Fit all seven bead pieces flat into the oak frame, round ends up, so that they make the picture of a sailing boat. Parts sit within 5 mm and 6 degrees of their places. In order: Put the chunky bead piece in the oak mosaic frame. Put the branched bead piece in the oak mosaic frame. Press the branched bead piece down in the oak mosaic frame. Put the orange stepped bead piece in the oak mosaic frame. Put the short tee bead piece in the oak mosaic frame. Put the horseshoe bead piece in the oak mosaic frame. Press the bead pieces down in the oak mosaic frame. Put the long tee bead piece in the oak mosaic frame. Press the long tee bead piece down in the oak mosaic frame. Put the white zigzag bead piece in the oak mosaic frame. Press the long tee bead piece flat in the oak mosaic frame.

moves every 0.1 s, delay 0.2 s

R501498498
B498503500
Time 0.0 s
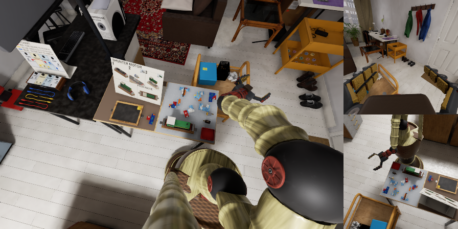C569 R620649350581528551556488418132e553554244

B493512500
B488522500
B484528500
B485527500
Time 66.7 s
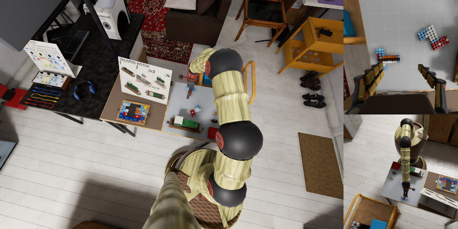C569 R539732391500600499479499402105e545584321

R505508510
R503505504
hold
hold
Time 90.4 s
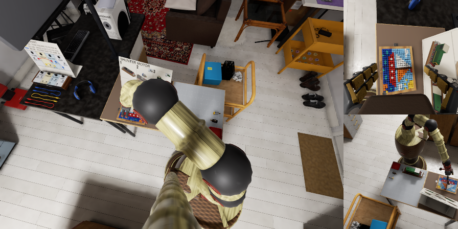C569 R423710348465588532525476594132e494569283

R508474491513500514500
R507480492509500511500
R504486495506500507500
R503490497504500504500
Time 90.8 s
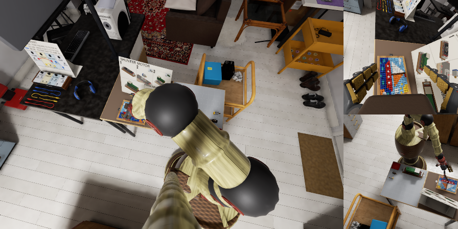C569 R427699345448570549532463587132e503561275

R501495498503500502500
hold
hold
hold
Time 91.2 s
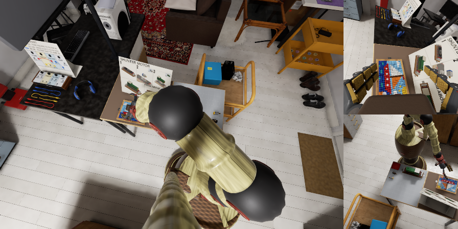C569 R428696344444564552534460585132e505560273

hold
hold
hold
hold
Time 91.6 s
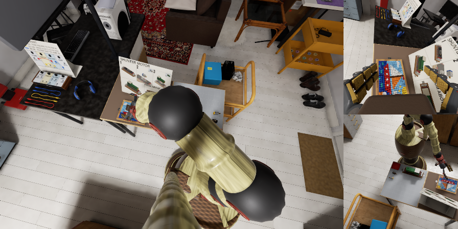C569 R428696344444564552534460585132e505560273

hold
hold
hold
hold
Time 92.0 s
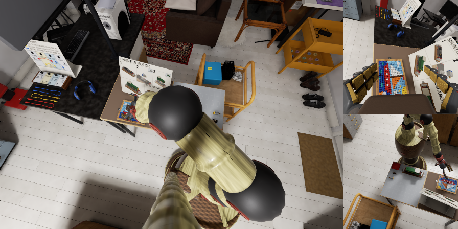C569 R428696344444564552534460585132e505560273

done
